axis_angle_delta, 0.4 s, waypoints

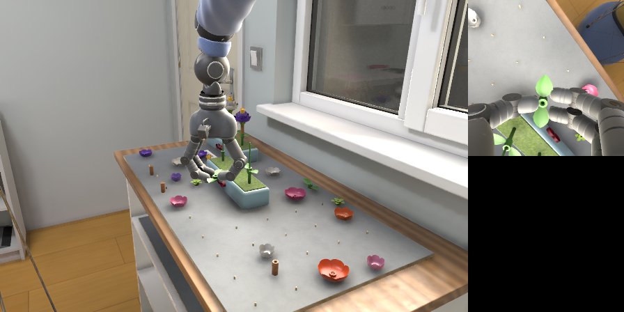R 603 -202 107, 0 1 -100, -71 71 1, 13, tips 0 -21 159, 15 15 160, -15 14 160. Base. Camera 261 -943 469, 44 83 -35, 88 -47 0

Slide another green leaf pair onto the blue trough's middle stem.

position: 4.4 4.3 6.1; rotation: -0.01 0.00 1.00 17.2; gripper: 0.0; thumb: 0.0 0.3 -0.1; index: 0.0 -0.3 -0.2; middle: 0.0 -0.3 -0.2
base: 0.0 0.0 0.0
